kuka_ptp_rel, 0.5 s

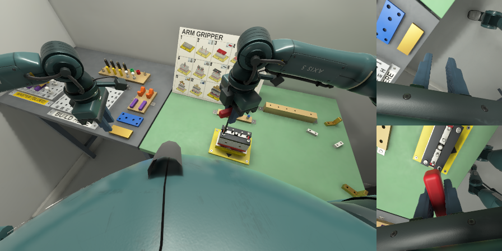R joints 77 48 -77 123 -96 98 150, 371 -167 200, 0 -1 -100, -97 -24 0, 17. L joints 91 54 -97 118 -92 85 -26, 398 211 182, 0 0 -100, -100 -1 0, 24. Torso joints 492. Base. Head -6 55. Camera 100 -8 559, 57 -6 -82, -11 -99 0

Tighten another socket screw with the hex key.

R: PTP_REL {A1 2.01, A2 0.18, A3 0.49, A4 -0.02, A5 2.43, A6 0.81, A7 -30.48}
R: GRIP(0.0)
L: PTP_REL {A1 0.03, A2 0.05, A3 0.01, A4 0.08, A5 0.01, A6 0.02, A7 0.04}
